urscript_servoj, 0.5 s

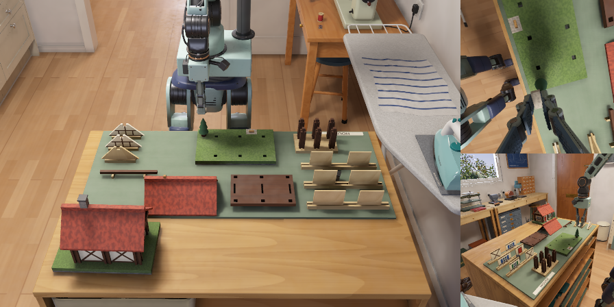R joints -5 5 -5 139 1 35 -91, 334 0 142, 1 0 -100, 100 0 1, 17. Torso joints 436. Base. Camera 1632 123 1069, -75 -2 -66, -2 100 0
servoj([-0.0809, 0.0946, -0.0881, 2.4233, 0.0194, 0.6104, -1.5919])
rq_move(224)
set_torso([0.436])
set_base([0.000, 0.000, 0.0000])

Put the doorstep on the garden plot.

servoj([-0.3409, 0.2222, 0.0659, 2.3812, -0.0207, 0.5258, -1.1559])
rq_move(237)
